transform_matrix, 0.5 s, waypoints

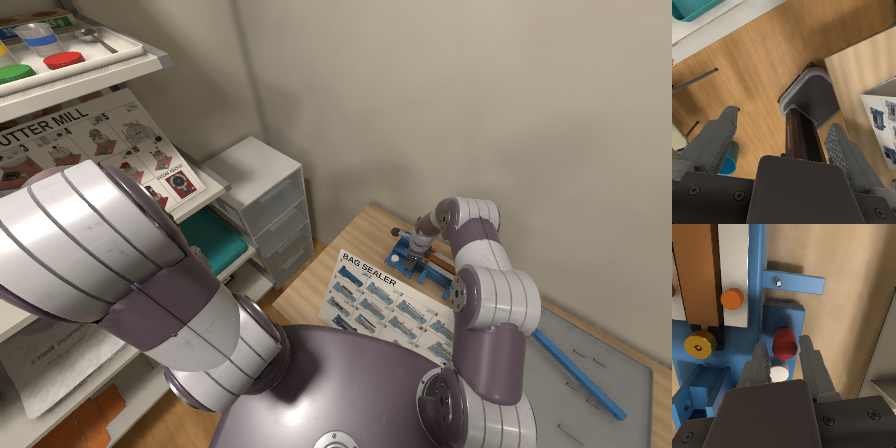R 509 -157 83, 0 0 -100, -99 15 0, 33. L 173 411 391, 0 1 -100, 48 -88 0, 94. Base. Camera 15 17 906, 59 13 -80, 22 -97 0
right matrix: -0.146 -0.989 -0.003 0.509 -0.989 0.146 0.003 -0.157 -0.003 0.003 -1.000 0.083; gripper: 0.033
left matrix: 0.878 0.478 0.001 0.173 0.478 -0.878 0.006 0.411 0.004 -0.004 -1.000 0.391; gripper: 0.094
base: 0.000 0.000 0.000

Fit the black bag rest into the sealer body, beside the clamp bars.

right matrix: -0.547 -0.837 -0.001 0.442 -0.837 0.547 0.001 -0.224 0.000 0.001 -1.000 0.113; gripper: 0.024
left matrix: 0.878 0.478 0.004 0.172 0.478 -0.878 0.009 0.411 0.008 -0.006 -1.000 0.391
